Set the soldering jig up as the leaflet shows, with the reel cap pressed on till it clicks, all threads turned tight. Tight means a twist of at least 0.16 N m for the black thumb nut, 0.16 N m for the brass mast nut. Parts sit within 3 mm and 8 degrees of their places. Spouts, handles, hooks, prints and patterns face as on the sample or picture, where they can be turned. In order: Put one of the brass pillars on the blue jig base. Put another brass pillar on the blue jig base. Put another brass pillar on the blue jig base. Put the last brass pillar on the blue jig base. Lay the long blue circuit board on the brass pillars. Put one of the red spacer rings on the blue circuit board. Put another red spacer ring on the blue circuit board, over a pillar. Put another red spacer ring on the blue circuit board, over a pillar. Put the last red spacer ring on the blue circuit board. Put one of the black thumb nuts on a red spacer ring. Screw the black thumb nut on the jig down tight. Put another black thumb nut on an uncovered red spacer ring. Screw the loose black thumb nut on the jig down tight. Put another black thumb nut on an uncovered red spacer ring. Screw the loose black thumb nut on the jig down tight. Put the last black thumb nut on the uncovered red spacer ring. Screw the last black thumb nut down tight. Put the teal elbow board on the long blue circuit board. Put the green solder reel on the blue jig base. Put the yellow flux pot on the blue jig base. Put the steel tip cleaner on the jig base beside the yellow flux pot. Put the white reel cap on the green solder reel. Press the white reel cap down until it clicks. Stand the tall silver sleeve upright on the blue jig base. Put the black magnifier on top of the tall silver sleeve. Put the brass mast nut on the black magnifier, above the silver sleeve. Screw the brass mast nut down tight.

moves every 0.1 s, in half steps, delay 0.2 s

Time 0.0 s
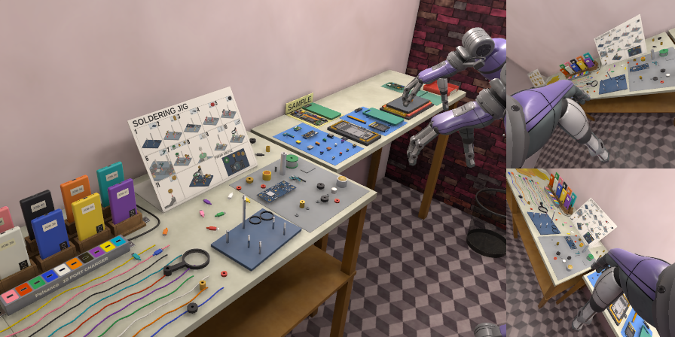C531 R637642588500600500402500521096t515488623i521606624m504606625r487607622e722634598 L603621467500600500598500479096t515512623i521394624m504394625r487393622e631609396

hold
R500496500 L500496500
R500486500e504482499 L502486500e492498506
R502470500e507466498 L502470499e489490510
R502456499e509450496 L502458500e491478510
R500450498500500500500e510440492 L500450500500500502500e495468511
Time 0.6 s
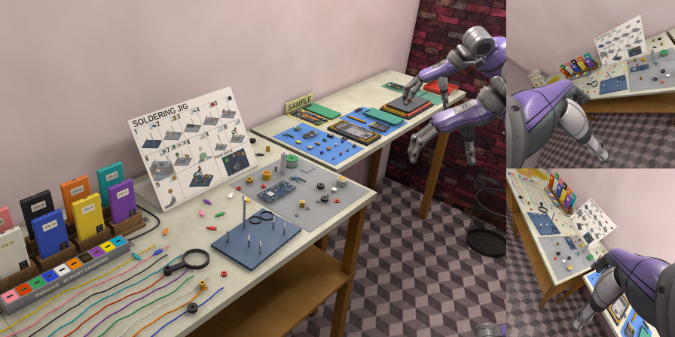C531 R637640588500600500402500521096t515488623i521606624m504606625r487607622e722632598 L603618467500600500598500479096t515512623i521394624m504394625r487393622e631609397

R500448500e512438493 L502448500e498464510
R500452500e510442494 L500452498e500464508
R500456500500500502500e509448496 L500456500e501464506
R500458500e509450496 L500458500e501462504
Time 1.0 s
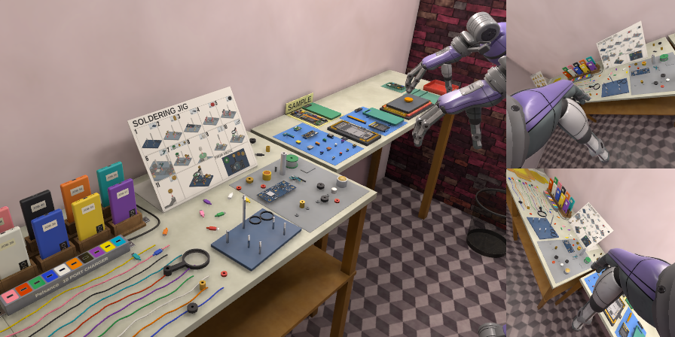C531 R637629588500600500402500521096t515488623i521606624m504606625r487607622e724621596 L603608467499600500598501479096t515512623i521394624m504394625r487393622e630603399

R502454500e510444494 L502454500e503460503
R502456500e508444494 L500454500e503460503
R500458500e507446496 L500458500e504462501
R500456500e507444496 L500456500e506458501
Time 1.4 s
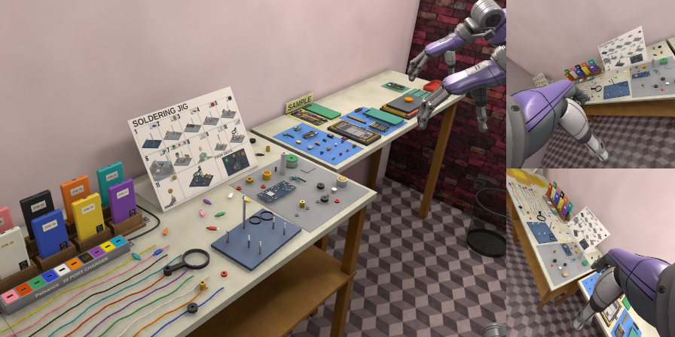C531 R637620588499600500402499521096t515488623i521606624m504606625r487607622e726609595 L603598467499600500598501479096t515512623i521394624m504394625r487393622e630595400

R500452500e510440494 L502452500e506456501
R500454500e510438492 L500454500e506456501
R500458500e510438492 L500458500e506458499
R498462500e510438494 L498462501e508460500
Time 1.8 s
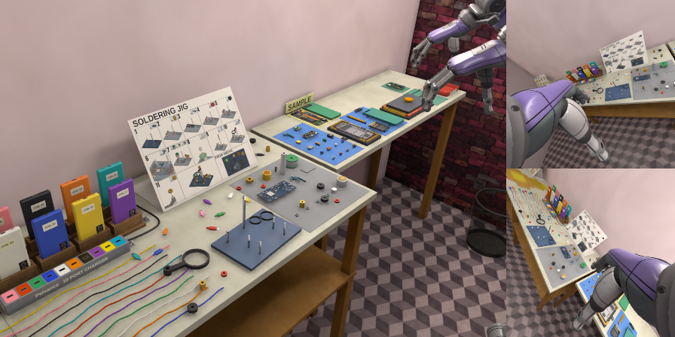C531 R637610588499600500402499521096t515488623i521606624m504606625r487607622e728597594 L604589467499600500598501479096t515512623i521394624m504394625r487393622e631586401

R498470500e510442494 L498472501e507464496
R498486501500500498500e507458498 L496486501500500498500e503480497
R498500501 L494502501
hold
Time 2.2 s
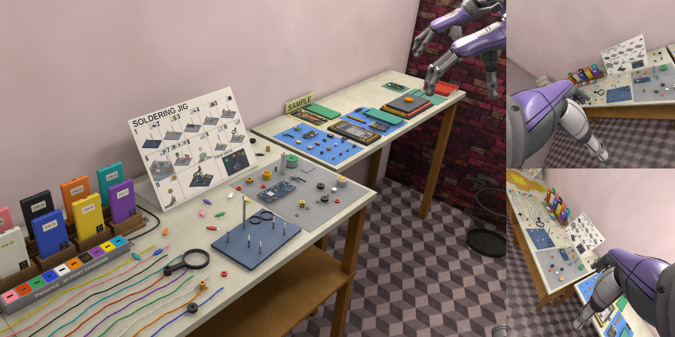C531 R637603588499600500402499521096t515488623i521606624m504606625r487607622e730584593 L603582467499600500598501479096t515512623i521394624m504394625r487393622e633578401

hold
hold
hold
R500498500 B501500500
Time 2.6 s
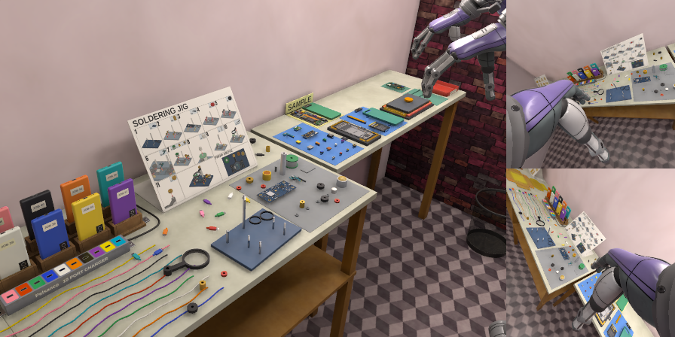C531 R637604588500600500402500521096t515488623i521606624m504606625r487607622e730582593 L602583467500600500598500479096t515512623i521394624m504394625r487393622e632578400

B507500500
B516499501
B527499501
B537499501
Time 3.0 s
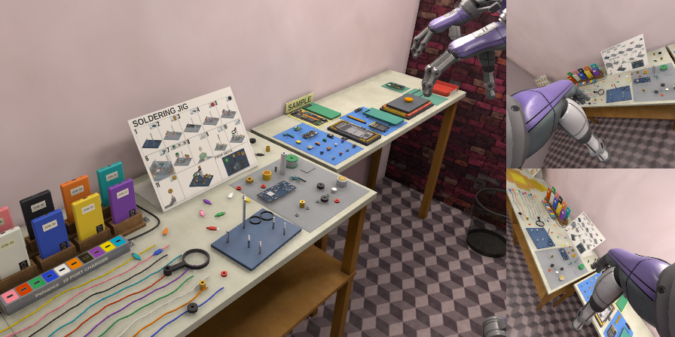C531 R636603588500600500402500521096t515488623i521606624m504606625r487607622e729582593 L602582467500600500598500479096t515512623i521394624m504394625r487393622e632578401

B545499501
B553498502
B559498502
L498500501 B565498502
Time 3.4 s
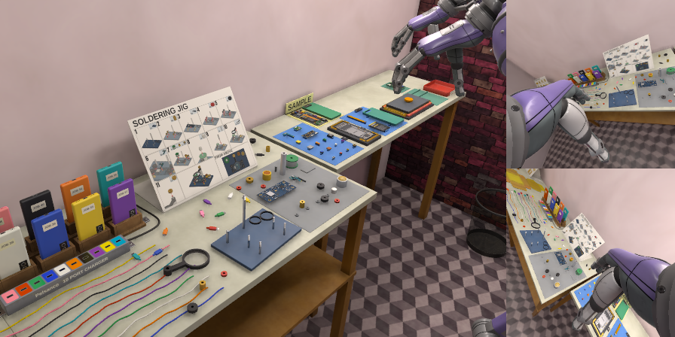C531 R620604592500600500402500520096t515488623i521606624m504606625r487607622e715582596 L586583471500600500598500480096t515512623i521394624m504394625r487393622e618578404

B568498502
B571498502
B572498502
B572498502
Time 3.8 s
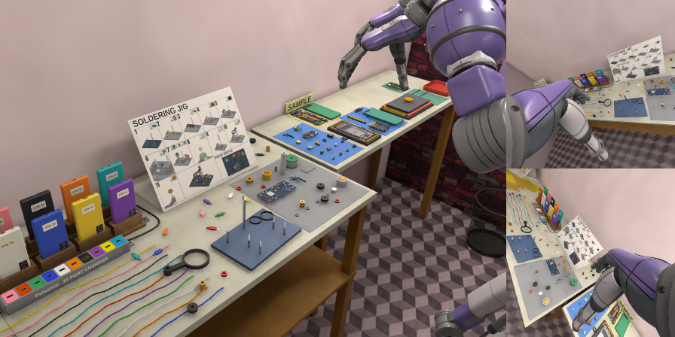C531 R592604598500600500402500520096t515488623i521606624m504606625r487607622e689582602 L559583476500600500598500480096t515512623i521394624m504394625r487393622e593578409

B572498503
B570498503
B564498502
B559498501
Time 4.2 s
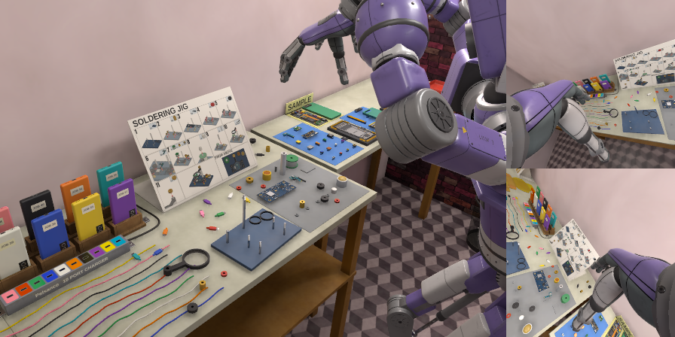C531 R562604604500600500402500519096t515488623i521606624m504606625r487607622e659582609 L530582482500600500598500481096t515512623i521394624m504394625r487393622e565578415

B550499501
B544499502
B536499502
B526499501
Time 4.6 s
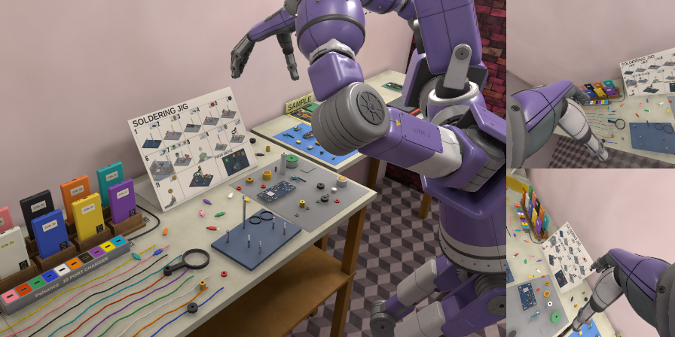C531 R539604609500600500402500519096t515488623i521606624m504606625r487607622e635582614 L507583487500600500598500481096t515512623i521394624m504394625r487393622e541578420

B516499500
hold
hold
hold
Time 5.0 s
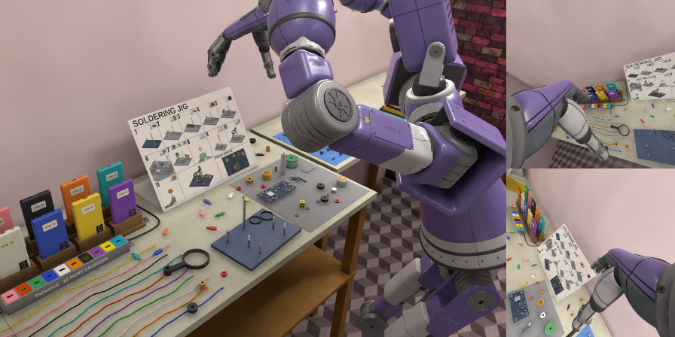C531 R529604611500600500402500518096t515488623i521606624m504606625r487607622e623582617 L497583489500600500598500482096t515512623i521394624m504394625r487393622e530578422

hold
hold
hold
hold
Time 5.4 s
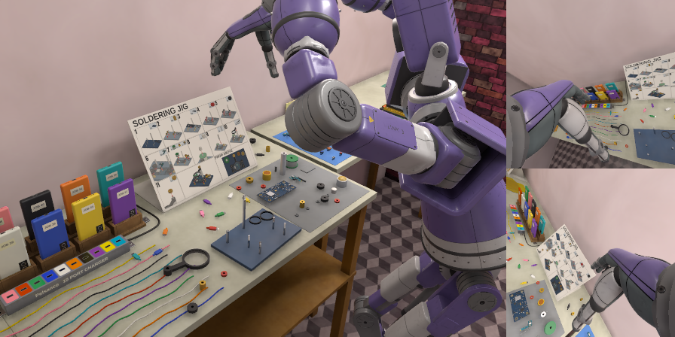C531 R530604610500600500402500518096t515488623i521606624m504606625r487607622e623582617 L499582488500600500598500482096t515512623i521394624m504394625r487393622e530578422

hold
hold
Ri501500500r500489501
Ri502500500m501500500r500458494
Rm502500500r502436467
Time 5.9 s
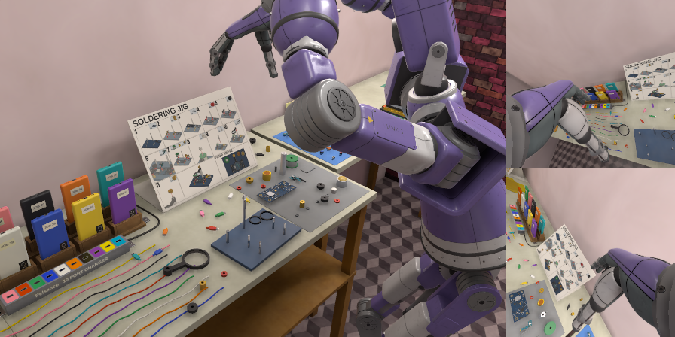C531 R530604610500600500402500518096t515488623i521606624m504606625r487607622e623582617 L499582489500600500598500482096t515512623i521394624m504394625r487393622e530578423

Ri502500500m502500500r503448447
Rr502476456
Rr501495477
Rr500499493
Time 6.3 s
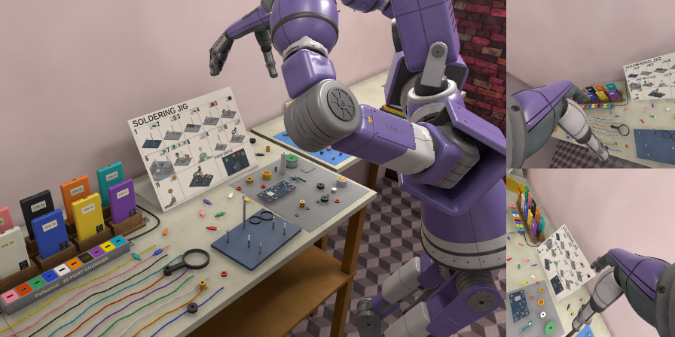C531 R530604610500600500402500518096t515488623i523605624m506606625r489544592e623582617 L499582489500600500598500482096t515512623i521394624m504394625r487393622e530578423

Rr500500495
hold
R501504502
R500508508
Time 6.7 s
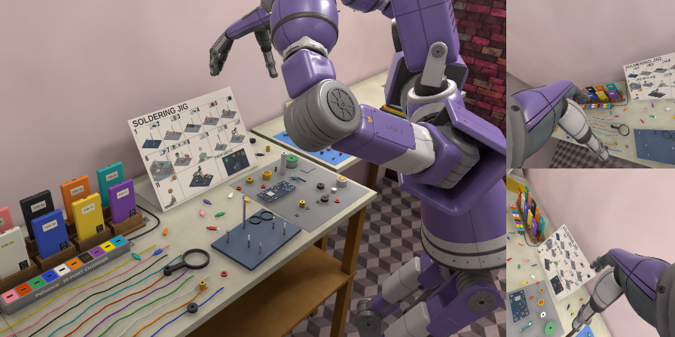C531 R530604610500600500402500518096t515488623i524605624m506606625r490539568e623582617 L498582489500600500598500482096t515512623i521394624m504394625r487393622e530578423

R501512513502502500500e506502499
R504518519502504500500e511500498
R505522522502504500500e515504499
R506528526502504500500e514508501
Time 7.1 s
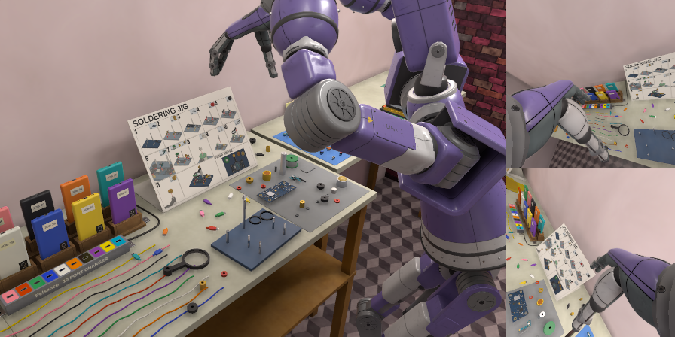C531 R530605612500600500402500519096t515488623i524605624m506606625r490540566e623583617 L498582489500600500598500482096t515512623i521394624m504394625r487393622e530578423

R508534529502504499500e514510501
R509540533502504500500e516512502
R509546533502504500500e518514500
R511550533504504501500e520516501
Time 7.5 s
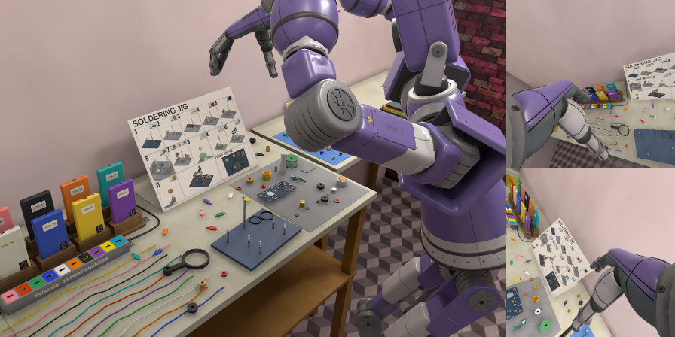C531 R531612618500600502402500522096t515488623i524605624m506606625r490540566e627585617 L499582489500600500598500482096t515512623i521394624m504394625r487393622e530578422

R512554534504504499500e516518502
R513556532e518520502
R514564528e518524502
R513568524e518526502
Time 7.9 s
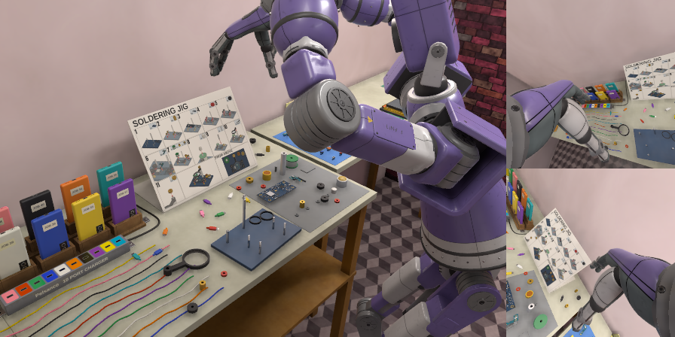C531 R534622625500600504403499525096t515488623i524605624m506606625r490540566e631589618 L499582489500600501598500482096t515512623i521394624m504394625r487393622e530577422

R514572520500500498500e516526502
R513572513500498498500e512528503
R512574509e512530503
R512572503498496500500e510530502
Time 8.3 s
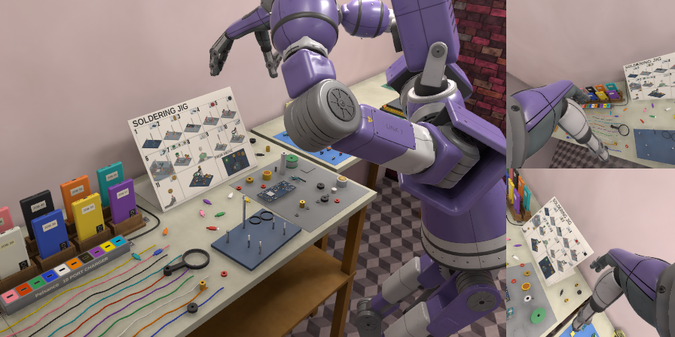C531 R536634629500600504403499525096t515488623i524605624m506606625r490540566e634593618 L499582489500600500598500482096t515512623i521394624m504394625r487393622e530578423

R511574498498494500500e508528502
R508570494498492500500e506526501
R507566487498492500500e506526501
R506564483498492500500e500524502
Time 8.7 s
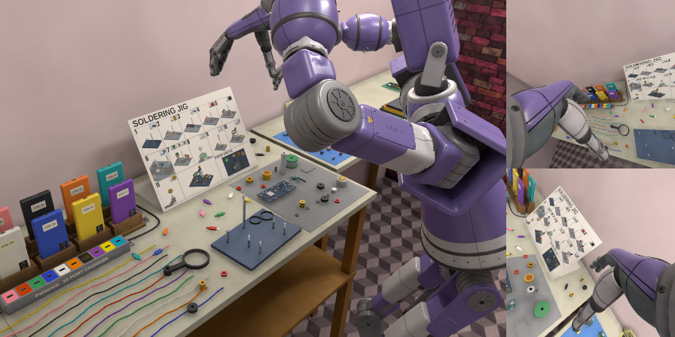C531 R538651630500600503402500521096t515488623i524605624m506606625r490540566e637600619 L499582489500600500598500482096t515512623i521394624m504394625r487393622e530577422

R504556482498492500500e501526502
R504554482498492500500e500522502
R502546482498492501500e498520501
R503544480498494500500e498516501
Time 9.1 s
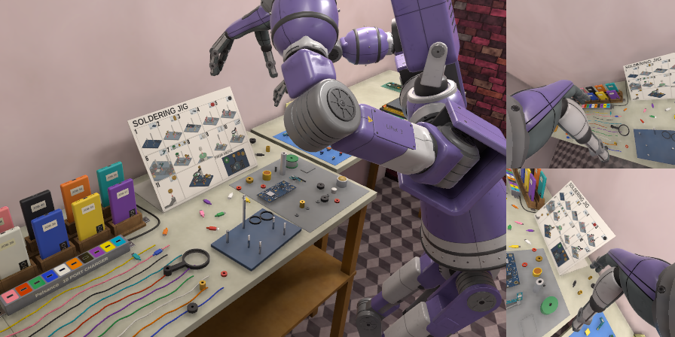C531 R539663627501600502401500516096t515488623i524605624m506606625r490540566e637604619 L499582489500600500598500482096t515512623i521394624m504394625r487393622e530577423

R502532482498494500500e502512500
R502528484498494500500e502508500
R503522488e502510500
R502514492500498500500
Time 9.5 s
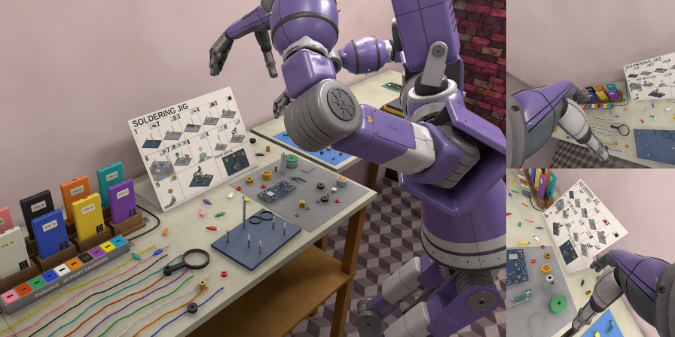C531 R540672623500600500401500510096t515488623i524605624m506606625r490540566e637608619 L498583489500600500598500482096t515512623i521394624m504394625r487393622e530578423

R501508496500498500500
hold
hold
hold
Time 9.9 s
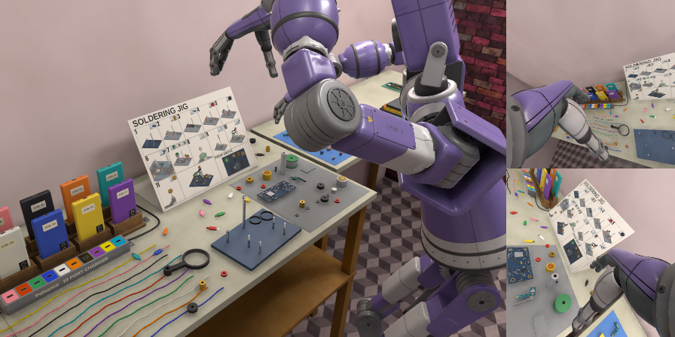C531 R540674621500600500400500509096t515488623i524605624m506606625r490540566e637609619 L499582489500600500598500482096t515512623i521394624m504394625r487393622e530577423

R494502509t500503501i500494501m500497500
R485506519t500509501i500488501m500491500
R480514524t500512501i500486501m500488500
R480520524t500511500i500488500m500488500
R481526526t500511500i500489500m500488500
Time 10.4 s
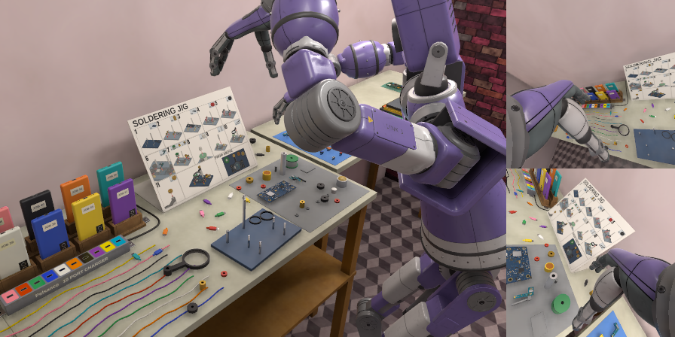C531 R539675623500600500400500509095t515491624i524599625m506603625r490540566e635609620 L499582488500600500598500482096t515512623i521394624m504394625r487393622e530578423

R482526524t500513500i500489500m500488500
R482528524t500514500i500489500m500488500
R482528524t500512500i500488500m500488500
R482528524t500511500i500488500m500488500
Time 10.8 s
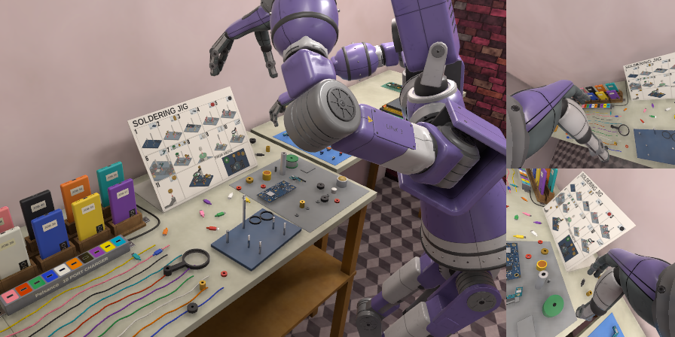C531 R535680628500600500400500509065t515506624i524584626m506587625r490540566e630610621 L499582489500600500598500482096t515512623i521394624m504394625r487393622e530578423

R482526524t500510500i500494500m500488500
R480528524t500508500i500495500m500495500
R482528524t500503500i500498500m500496500
R482528522t500499500i500499500m500499500
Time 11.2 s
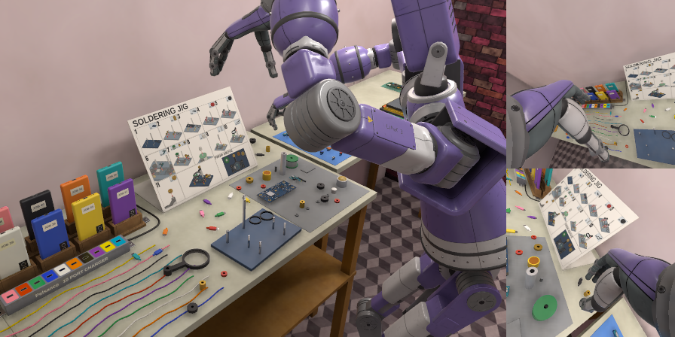C531 R531686633500600500400500509036t515520624i524570626m506573625r490540566e624612622 L499582489500600500598500482096t515512623i521394624m504394625r487393622e530578423

R482528522t500504499i500497499m500495499r500500499
R482528524t500502500i500500499m500499500
R482528524t500504499i500498499m500498499
R482528522t500500501i500501500m500501500
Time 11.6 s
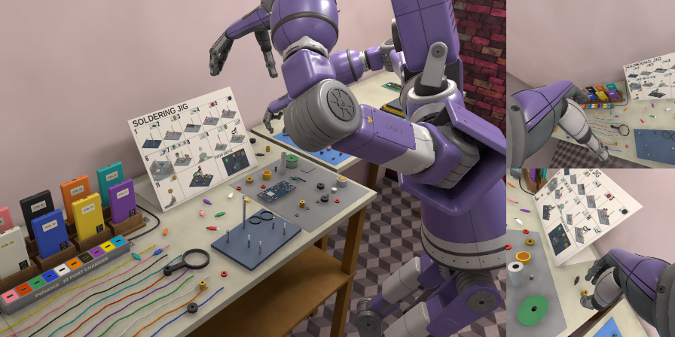C531 R527692638500600500400500509030t515523624i524568625m506568625r490540566e617614622 L499582489500600500598500482096t515512623i521394624m504394625r487393622e530578423

R482530522t500499500
R482530522i500501501r500500501
R483530521
R485528519
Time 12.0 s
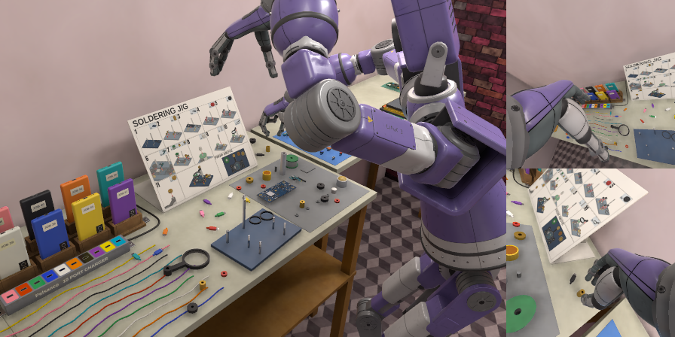C531 R523697643500600500400500509027t515526624i524567625m506567625r490540566e610617622 L499582489500600500598500482096t515512623i521394624m504394625r487393622e530578423

R490526516
R494518509
hold
hold
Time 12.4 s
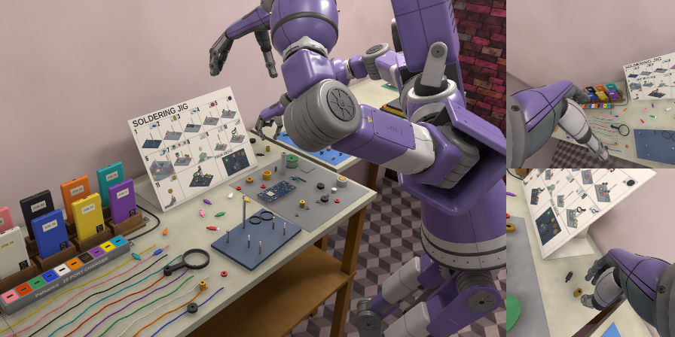C531 R521703647500600500400500509028t515525624i524568626m506568625r490540566e604620621 L498582489500600500598500482096t515512623i521394624m504394625r487393622e530578423

hold
R501514496500500502500
R499528494
R498534491
